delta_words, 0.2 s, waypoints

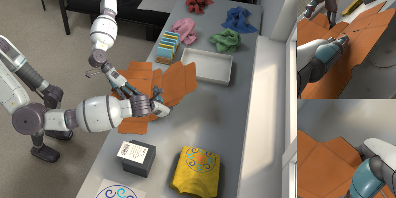R 67 1006 897, 9 29 95, 55 78 -29, 90, tips 22 3 153, 30 114 154, 6 112 155. L -135 1146 1026, 26 96 -9, -78 26 56, 37, tips 73 -128 92, 38 -179 118, 6 -191 124. Base. Camera 1830, 0 75 66, 100 0 0

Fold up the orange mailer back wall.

R left 26 down 2 away 5 tipnear 2 ccw 4 tipright 10 close 1t500500500i500500500m500498500 L left 2 down 11 away 2 tipaway 3 tipleft 3 close 16i500508509m503510511 B500500500
